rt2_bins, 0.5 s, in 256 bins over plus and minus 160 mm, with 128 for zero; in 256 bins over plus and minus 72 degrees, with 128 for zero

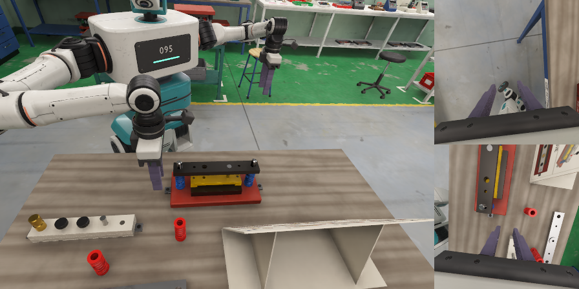R 423 -219 156, 0 1 -100, 81 -59 0, 36. L 270 420 176, 0 0 -100, 81 -59 0, 60. Base. Camera 804 -397 643, -53 54 -66, 67 74 7

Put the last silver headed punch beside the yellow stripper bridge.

0 102 40 104 128 128 128 184 128 128 128 128 128 128 135 128 128 128
